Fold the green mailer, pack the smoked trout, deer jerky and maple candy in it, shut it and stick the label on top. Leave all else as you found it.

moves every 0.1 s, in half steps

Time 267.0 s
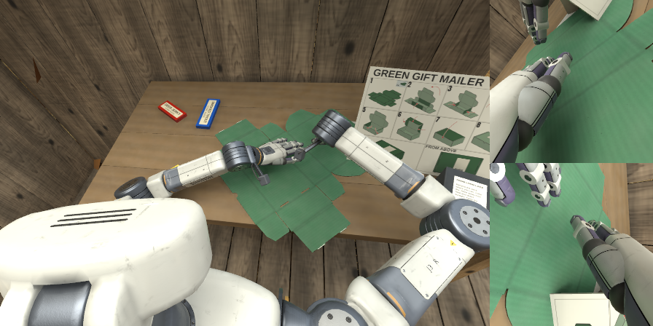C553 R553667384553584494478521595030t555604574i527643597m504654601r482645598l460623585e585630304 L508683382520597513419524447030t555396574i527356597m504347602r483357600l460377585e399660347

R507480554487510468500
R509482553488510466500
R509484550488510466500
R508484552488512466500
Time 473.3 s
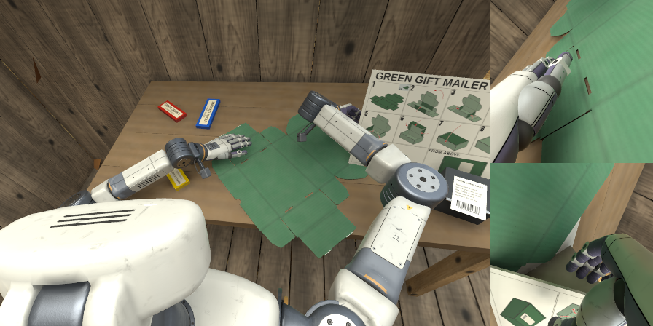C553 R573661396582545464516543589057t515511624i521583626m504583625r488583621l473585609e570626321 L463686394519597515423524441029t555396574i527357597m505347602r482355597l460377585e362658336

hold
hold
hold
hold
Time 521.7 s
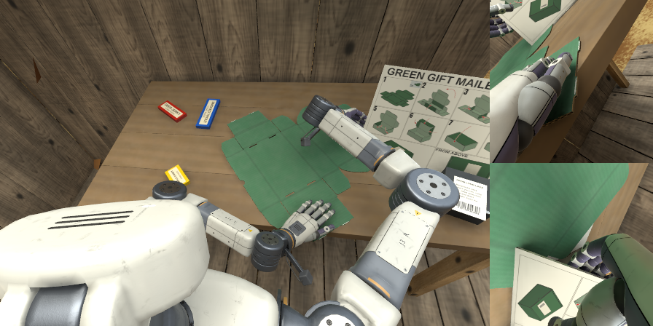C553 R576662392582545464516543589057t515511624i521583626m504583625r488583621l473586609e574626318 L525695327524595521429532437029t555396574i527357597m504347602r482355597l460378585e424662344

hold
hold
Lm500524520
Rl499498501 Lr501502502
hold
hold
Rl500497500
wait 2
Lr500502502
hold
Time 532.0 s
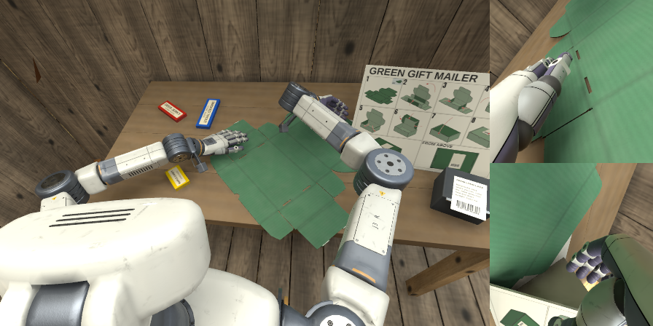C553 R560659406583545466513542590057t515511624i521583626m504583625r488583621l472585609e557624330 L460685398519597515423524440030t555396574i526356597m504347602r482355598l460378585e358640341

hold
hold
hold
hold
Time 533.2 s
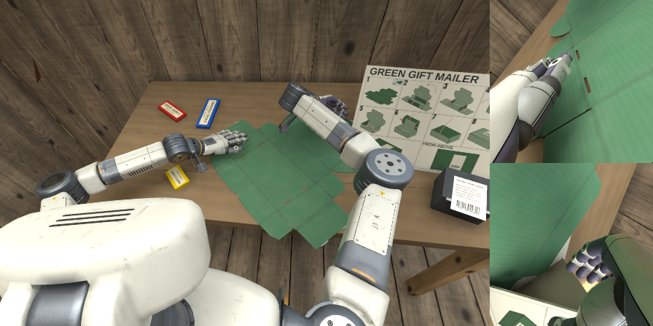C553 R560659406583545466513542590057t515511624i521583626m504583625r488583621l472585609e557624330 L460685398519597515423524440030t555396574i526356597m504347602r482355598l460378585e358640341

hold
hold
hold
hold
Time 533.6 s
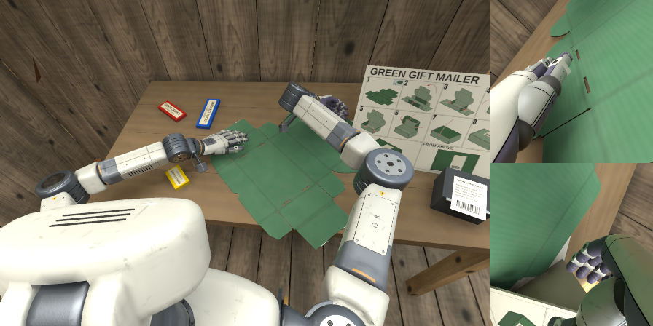C553 R560659406583545466513542590057t515511624i521583626m504583625r488583621l472585609e557624330 L460685398519597515423524440030t555396574i526356597m504347602r482355598l460378585e358640341

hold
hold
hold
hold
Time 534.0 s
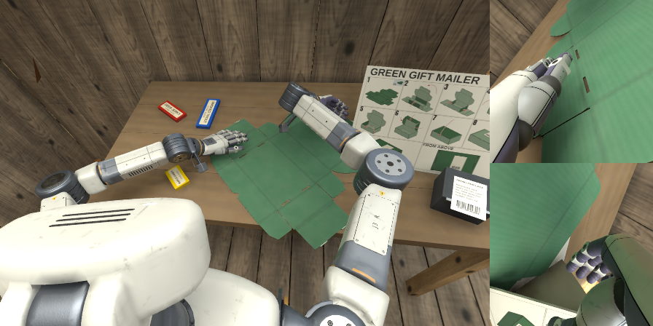C553 R560659406583545466513542590057t515511624i521583626m504583625r488583621l472585609e557624330 L460685398519597515423524440030t555396574i526356597m504347602r482355598l460378585e358640341

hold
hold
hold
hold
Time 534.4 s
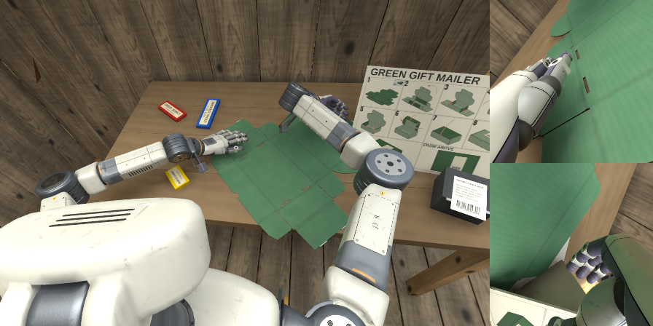C553 R560659406583545466513542590057t515511624i521583626m504583625r488583621l472585609e557624330 L460685398519597515423524440030t555396574i526356597m504347602r482355598l460378585e358640341

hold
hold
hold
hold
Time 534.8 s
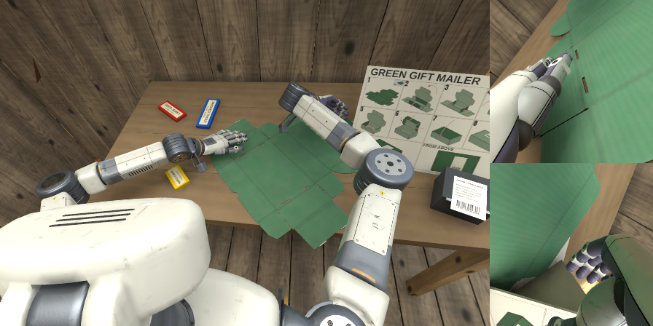C553 R560659406583545466513542590057t515511624i521583626m504583625r488583621l472585609e557624330 L460685398519597515423524440030t555396574i526356597m504347602r482355598l460378585e358640341

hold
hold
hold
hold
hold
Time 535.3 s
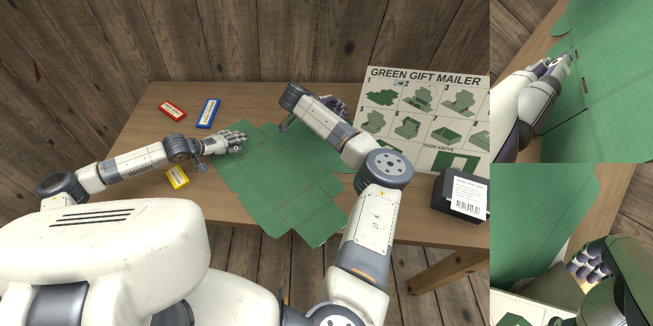C553 R560659406583545466513542590057t515511624i521583626m504583625r488583621l472585609e557624330 L460685398519597515423524440030t555396574i526356597m504347602r482355598l460378585e358640341

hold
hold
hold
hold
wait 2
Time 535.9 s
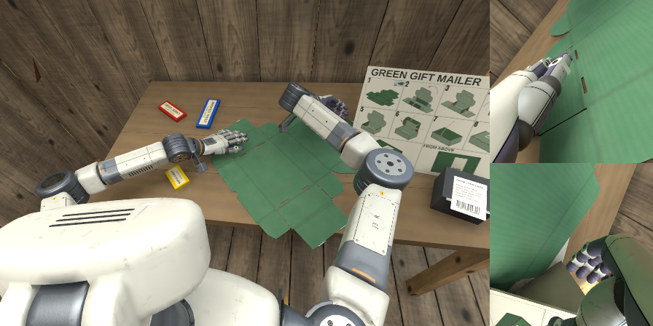C553 R560659406583545466513542590057t515511624i521583626m504583625r488583621l472585609e557624330 L460685398519597515423524440030t555396574i526356597m504347602r482355598l460378585e358640341

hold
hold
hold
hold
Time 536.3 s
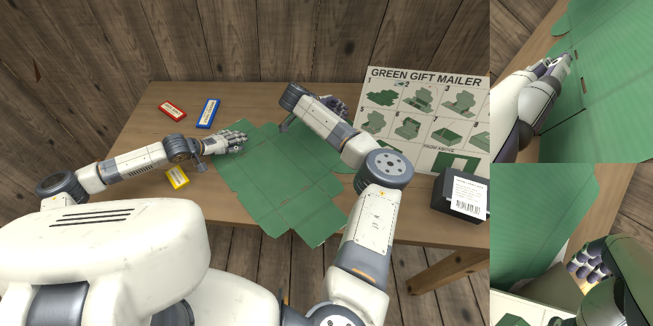C553 R560659406583545466513542590057t515511624i521583626m504583625r488583621l472585609e557624330 L460685398519597515423524440030t555396574i526356597m504347602r482355598l460378585e358640341

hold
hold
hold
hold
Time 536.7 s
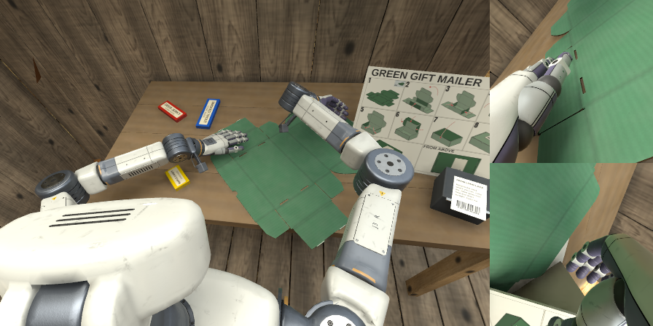C553 R560659406583545466513542590057t515511624i521583626m504583625r488583621l472585609e557624330 L460685398519597515423524440030t555396574i526356597m504347602r482355598l460378585e358640341

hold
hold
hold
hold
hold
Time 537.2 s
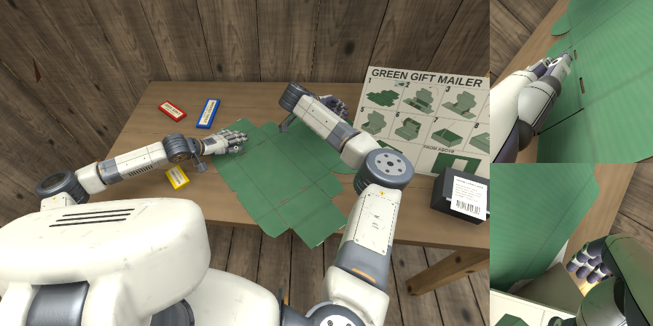C553 R560659406583545466513542590057t515511624i521583626m504583625r488583621l472585609e557624330 L460685398519597515423524440030t555396574i526356597m504347602r482355598l460378585e358640341

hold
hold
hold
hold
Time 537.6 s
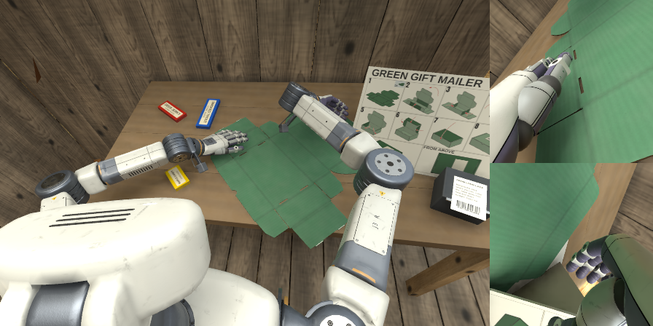C553 R560659406583545466513542590057t515511624i521583626m504583625r488583621l472585609e557624330 L460685398519597515423524440030t555396574i526356597m504347602r482355598l460378585e358640341

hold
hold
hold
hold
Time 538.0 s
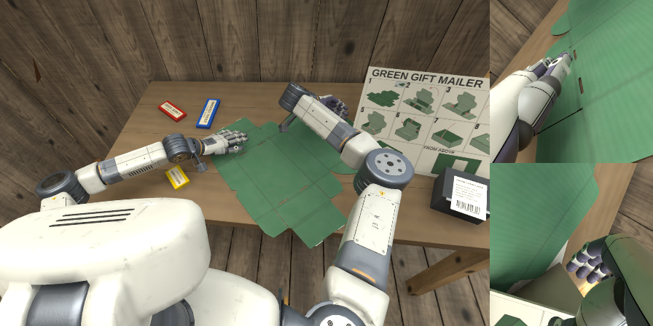C553 R560659406583545466513542590057t515511624i521583626m504583625r488583621l472585609e557624330 L460685398519597515423524440030t555396574i526356597m504347602r482355598l460378585e358640341

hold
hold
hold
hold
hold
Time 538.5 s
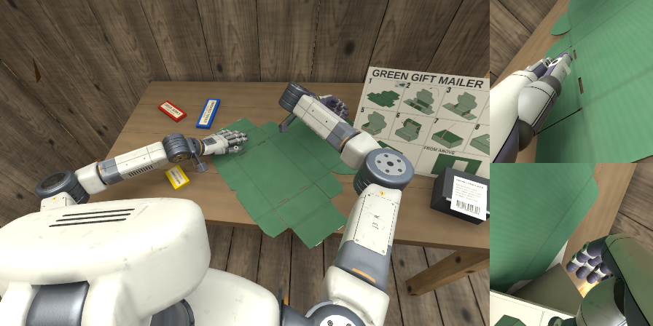C553 R560659406583545466513542590057t515511624i521583626m504583625r488583621l472585609e557624330 L460685398519597515423524440030t555396574i526356597m504347602r482355598l460378585e358640341

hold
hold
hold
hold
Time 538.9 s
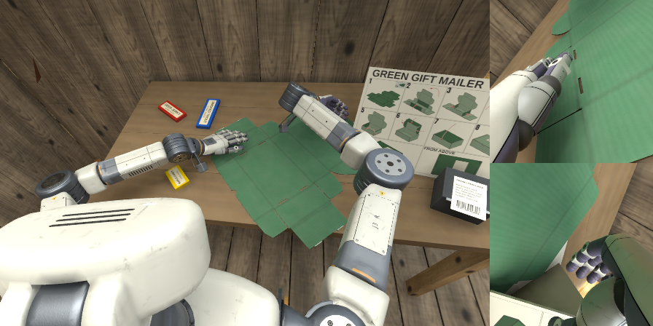C553 R560659406583545466513542590057t515511624i521583626m504583625r488583621l472585609e557624330 L460685398519597515423524440030t555396574i526356597m504347602r482355598l460378585e358640341

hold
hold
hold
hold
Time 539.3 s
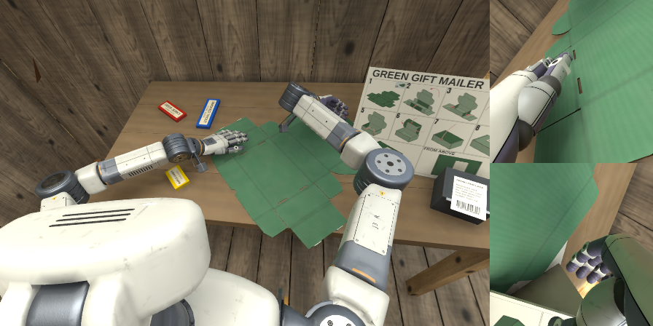C553 R560659406583545466513542590057t515511624i521583626m504583625r488583621l472585609e557624330 L460685398519597515423524440030t555396574i526356597m504347602r482355598l460378585e358640341

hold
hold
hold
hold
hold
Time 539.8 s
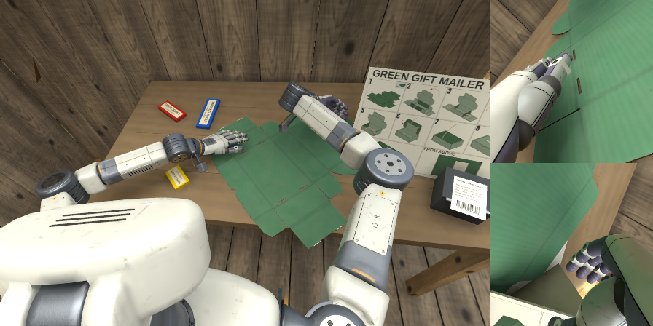C553 R560659406583545466513542590057t515511624i521583626m504583625r488583621l472585609e557624330 L460685398519597515423524440030t555396574i526356597m504347602r482355598l460378585e358640341

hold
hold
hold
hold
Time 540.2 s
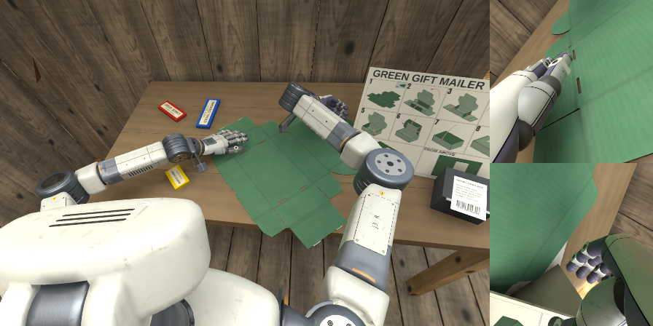C553 R560659406583545466513542590057t515511624i521583626m504583625r488583621l472585609e557624330 L460685398519597515423524440030t555396574i526356597m504347602r482355598l460378585e358640341

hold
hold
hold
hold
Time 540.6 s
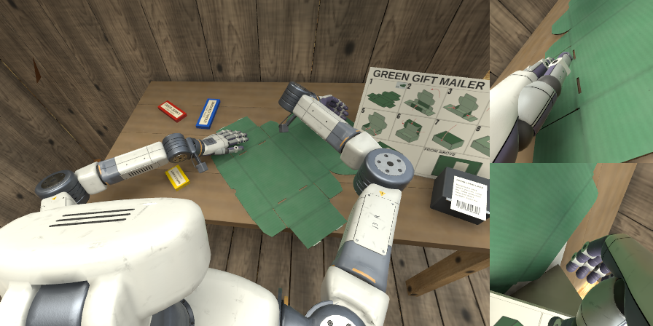C553 R560659406583545466513542590057t515511624i521583626m504583625r488583621l472585609e557624330 L460685398519597515423524440030t555396574i526356597m504347602r482355598l460378585e358640341

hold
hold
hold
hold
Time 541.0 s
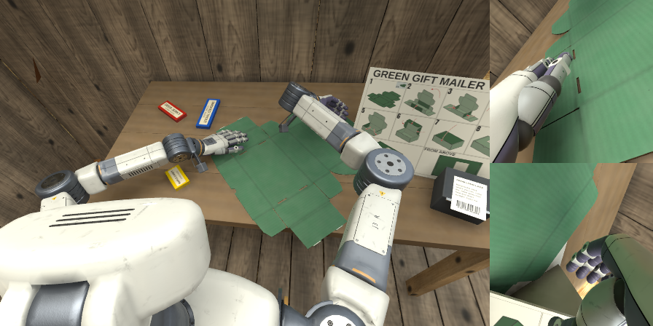C553 R560659406583545466513542590057t515511624i521583626m504583625r488583621l472585609e557624330 L460685398519597515423524440030t555396574i526356597m504347602r482355598l460378585e358640341

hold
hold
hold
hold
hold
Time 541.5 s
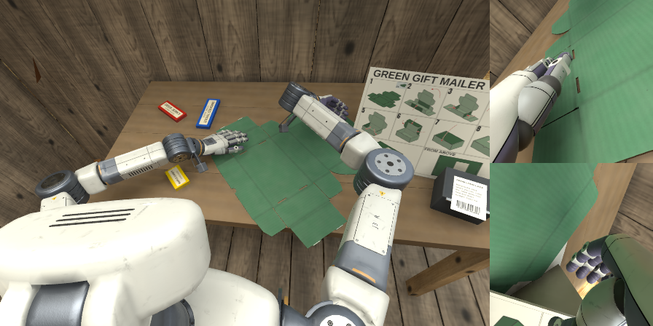C553 R560659406583545466513542590057t515511624i521583626m504583625r488583621l472585609e557624330 L460685398519597515423524440030t555396574i526356597m504347602r482355598l460378585e358640341

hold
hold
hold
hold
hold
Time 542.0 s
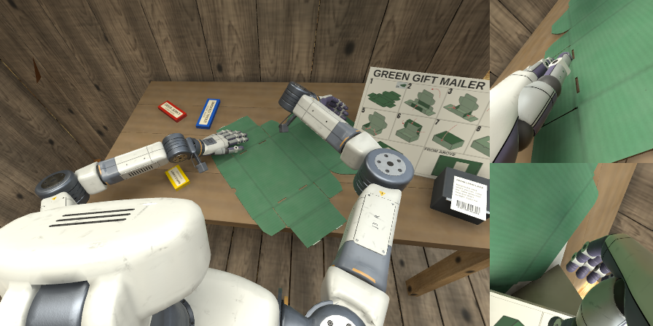C553 R560659406583545466513542590057t515511624i521583626m504583625r488583621l472585609e557624330 L460685398519597515423524440030t555396574i526356597m504347602r482355598l460378585e358640341

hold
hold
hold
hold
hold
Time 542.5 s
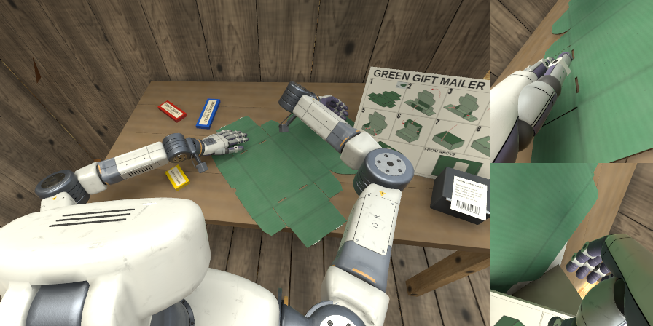C553 R560659406583545466513542590057t515511624i521583626m504583625r488583621l472585609e557624330 L460685398519597515423524440030t555396574i526356597m504347602r482355598l460378585e358640341

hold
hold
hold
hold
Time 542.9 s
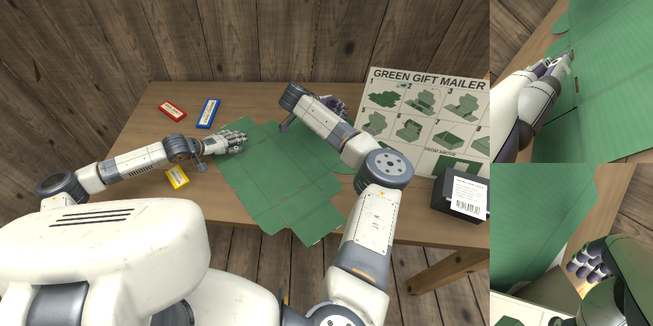C553 R560659406583545466513542590057t515511624i521583626m504583625r488583621l472585609e557624330 L460685398519597515423524440030t555396574i526356597m504347602r482355598l460378585e358640341

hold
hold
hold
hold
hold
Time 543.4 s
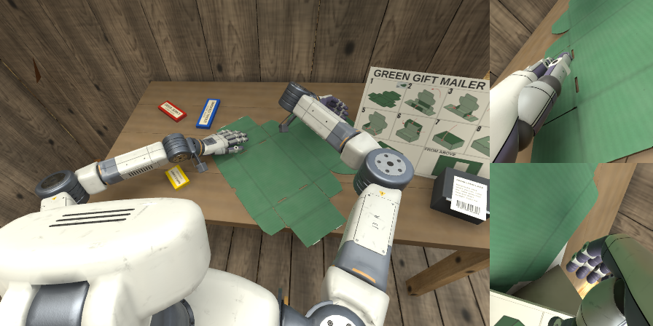C553 R560659406583545466513542590057t515511624i521583626m504583625r488583621l472585609e557624330 L460685398519597515423524440030t555396574i526356597m504347602r482355598l460378585e358640341

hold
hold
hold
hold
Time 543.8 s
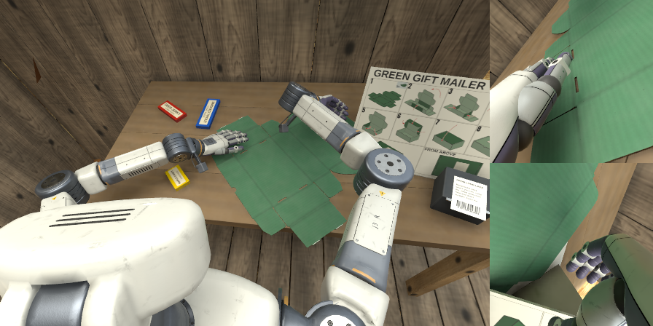C553 R560659406583545466513542590057t515511624i521583626m504583625r488583621l472585609e557624330 L460685398519597515423524440030t555396574i526356597m504347602r482355598l460378585e358640341

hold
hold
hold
L500502504500502500500
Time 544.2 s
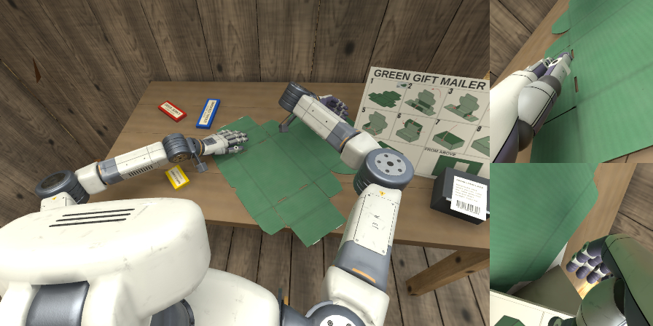C553 R560659406583545466513542590057t515511624i521583626m504583625r488583621l472585609e557624330 L460685398519597515423524440030t555396574i526356597m504347602r482355598l460378585e358640341

L500510533500512500500
L502522558500522500500
L501532550500518500500e526494519
L500542526
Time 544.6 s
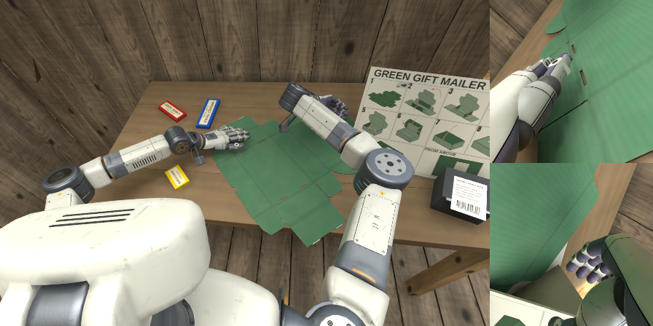C553 R560659406583545466513542590057t515511624i521583626m504583625r488583621l472585609e557624330 L461689406520597512417524449030t555396574i526356597m504347602r482355598l460378585e362638344

L500546507
L499544497
L499532487500498500500i501500500
L498526477498494503500i501502502
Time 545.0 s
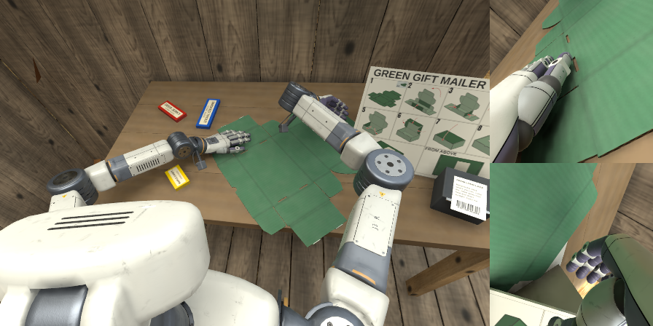C553 R560658406583545466513542590057t515511624i521583626m504583625r488583621l472585609e557624330 L461695407523596514418527449033t555396574i526354594m504343597r481353594l460378585e363642344

L498520461497488505500r501503503
L497516451496486507500i501504505
L498516454494486506500m501505507r502504505
L499512464494490506500i502505506m501506508r502503504
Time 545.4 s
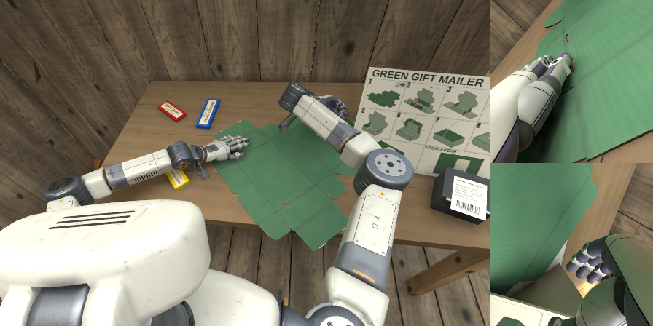C553 R560659406583545466513542590057t515511624i521583626m504583625r488583621l472585609e557624330 L461695400522596517423528442033t555396574i526353593m504342596r482352593l460378585e359645340

L499492478m501509510r501504505e496492500
L497468489i502506506m501509510r501505506e497472508
L498450496i501505506m501508508r501505506e500466512
L500444500i500501501m500504504r500500501e498466511
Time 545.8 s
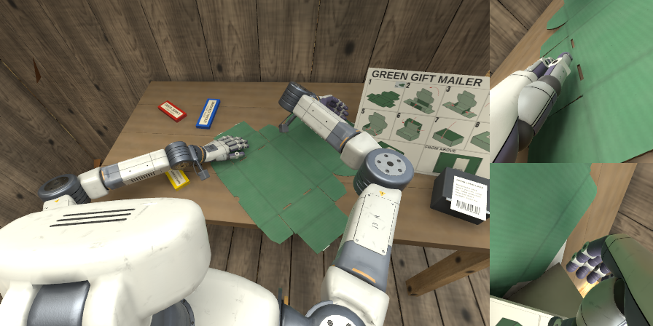C553 R560659406583545466513542590057t515511624i521583626m504583625r488583621l472585609e557624330 L461690397520597516424525440026t555396574i528359599m505351606r483357600l460378585e358642340

L501462498499500502500i499498498m500497498r499498498
L500484500m499496496
Li499498498m499497496r499498497
Lr500497497
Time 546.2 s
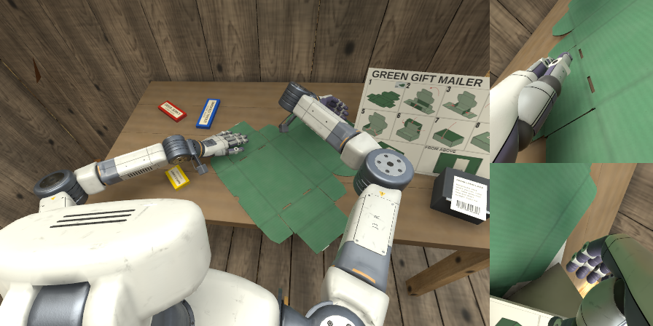C553 R560659406583545466513542590057t515511624i521583626m504583625r488583621l472585609e557624330 L461685397519597515424524440028t555396574i527357597m504349605r482357600l460378585e357639341

Lm500501500
Lm500501500
Lm500496495r500499498
Lr500500499
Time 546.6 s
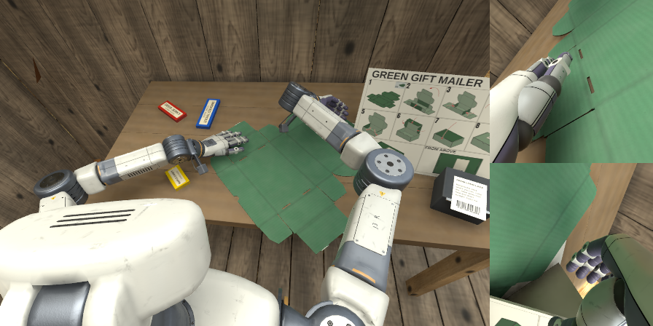C553 R560659406583545466513542590057t515511624i521583626m504583625r488583621l472585609e557624330 L461685397519597515424524440027t555396574i527357597m504352609r482354597l460378585e357639341

Lr500501500
hold
Lr500500501
hold
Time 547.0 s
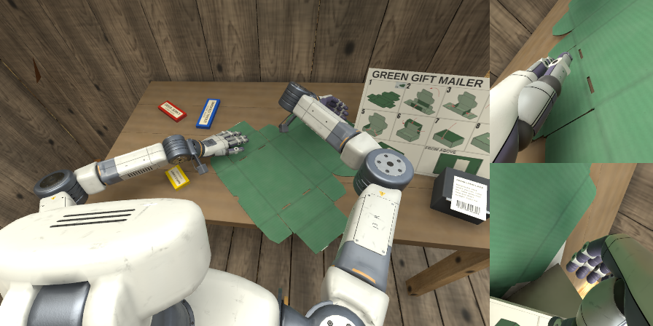C553 R560659406583545466513542590057t515511624i521583626m504583625r488583621l472585609e557624330 L461685397519597515424524440028t555396574i527357597m504350606r482355597l460378585e357639341

Lm500501500
Lm500497496
Lr500500499
hold
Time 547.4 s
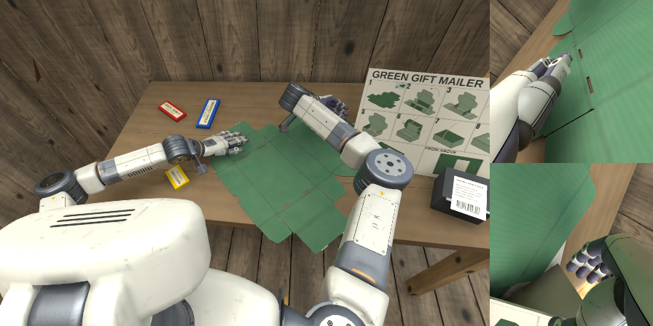C553 R560659406583545466513542590057t515511624i521583626m504583625r488583621l472585609e557624330 L461685397519597515424524440028t555396574i527357597m504351607r482355598l460378585e357639341

Lr500500499
hold
Lr500500501
hold
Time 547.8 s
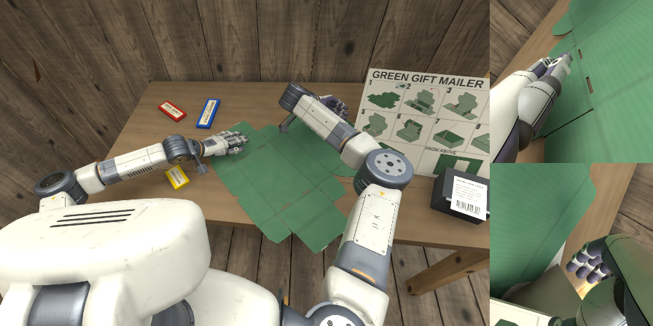C553 R560659406583545466513542590057t515511624i521583626m504583625r488583621l472585609e557624330 L461685397519597515424524440028t555396574i527357597m504350606r482355597l460378585e357639341

hold
hold
Lr500500499
hold
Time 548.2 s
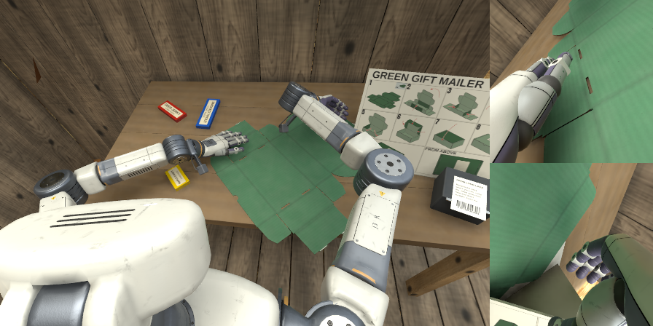C553 R560659406583545466513542590057t515511624i521583626m504583625r488583621l472585609e557624330 L461685397519597515424524440028t555396574i527357597m504350606r482355598l460378585e357639341

Lr500500499
hold
hold
hold
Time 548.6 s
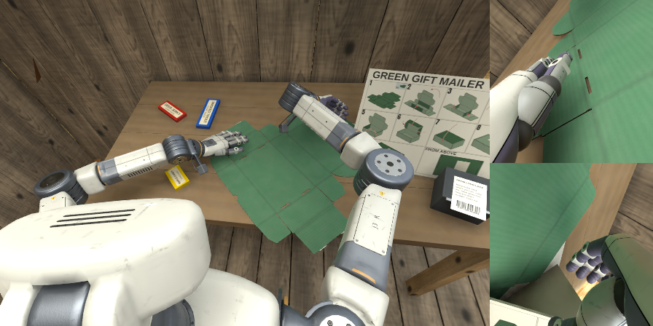C553 R560659406583545466513542590057t515511624i521583626m504583625r488583621l472585609e557624330 L461685397519597515424524440028t555396574i527357597m504350606r482355597l460378585e357639341

hold
hold
hold
hold
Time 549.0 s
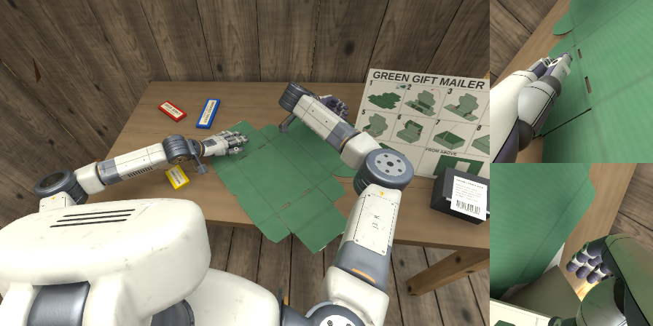C553 R560659406583545466513542590057t515511624i521583626m504583625r488583621l472585609e557624330 L461685397519597515424524440028t555396574i527357597m504350606r482355597l460378585e357639341

hold
hold
hold
hold
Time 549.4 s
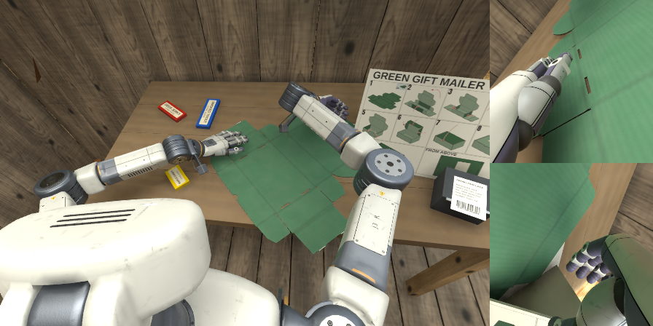C553 R560659406583545466513542590057t515511624i521583626m504583625r488583621l472585609e557624330 L461685397519597515424524440028t555396574i527357597m504350606r482355597l460378585e357639341

hold
hold
hold
hold
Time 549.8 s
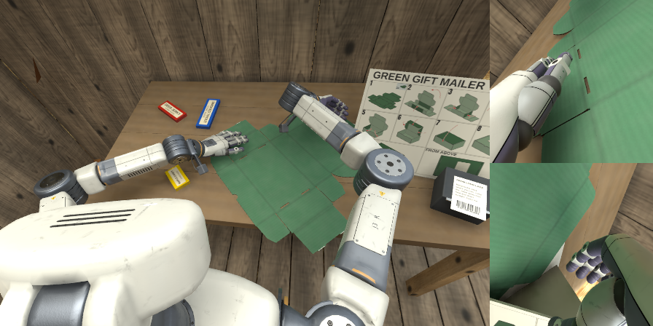C553 R560659406583545466513542590057t515511624i521583626m504583625r488583621l472585609e557624330 L461685397519597515424524440028t555396574i527357597m504350606r482355597l460378585e357639341

Lm500501500
Lm500497496
hold
hold
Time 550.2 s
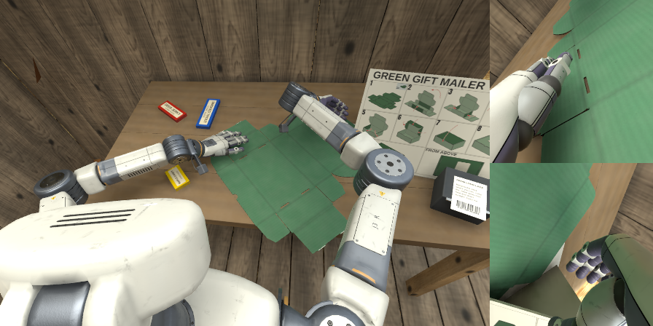C553 R560659406583545466513542590057t515511624i521583626m504583625r488583621l472585609e557624330 L461685397519597515424524440027t555396574i527357597m504351607r482355597l460378585e357639341

hold
hold
hold
hold
hold
